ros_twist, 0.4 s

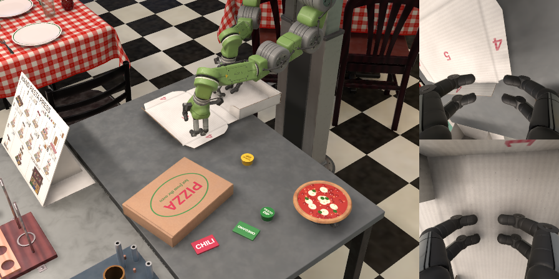R 327 -41 -2, 12 0 -99, -99 0 -12, 30, tips 18 -25 129, 18 21 128, -18 21 128, -18 -24 129. L 619 149 80, 7 -32 -94, 26 92 -29, 44, tips 18 30 131, 18 -30 130, -18 -30 131, -18 30 130. Base. Camera 1422 1418 1241, -44 -64 -63, -81 59 -3

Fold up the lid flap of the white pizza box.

right_twist: {linear: {x: 0.003, y: 0.001, z: 0.001}, angular: {x: 0.01, y: -0.32, z: -0.01}}
right_gripper: {position: 0.041}
right_thumb: {thumb_x: 0.000, thumb_y: -0.004, thumb_z: 0.001}
right_index: {index_x: 0.000, index_y: 0.006, index_z: 0.001}
right_middle: {middle_x: 0.000, middle_y: 0.006, middle_z: 0.000}
right_ring: {ring_x: 0.000, ring_y: -0.007, ring_z: 0.001}
left_twist: {linear: {x: -0.006, y: 0.016, z: -0.079}, angular: {x: -0.27, y: 0.19, z: 0.38}}
left_gripper: {position: 0.043}
left_thumb: {thumb_x: 0.000, thumb_y: 0.000, thumb_z: 0.000}
left_index: {index_x: 0.000, index_y: 0.000, index_z: 0.000}
left_middle: {middle_x: 0.000, middle_y: 0.000, middle_z: 0.000}
left_ring: {ring_x: 0.000, ring_y: 0.000, ring_z: 0.000}
cmd_vel: {linear: {x: 0.000, y: 0.000}, angular: {z: 0.000}}
